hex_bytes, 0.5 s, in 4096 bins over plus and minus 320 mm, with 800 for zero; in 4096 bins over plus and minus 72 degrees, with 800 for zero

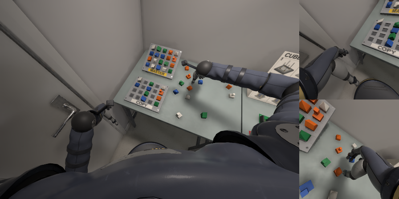R 299 569 464, 0 100 -1, 51 0 86, 39, tips 15 19 125, 24 73 125, 6 74 125, -10 40 66, -21 39 59. L -204 560 209, 33 94 1, 52 -17 -84, 96, tips 15 12 123, 21 -106 124, 4 -106 125, -13 -107 122, -28 -104 102. Base. Camera 653, 0 88 48, 100 0 0

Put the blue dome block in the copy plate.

6D39938747FF8035B6976800800800800800800800800800800800800800800800800800800800800800000800800800800800800800800800800800800800800800800800800
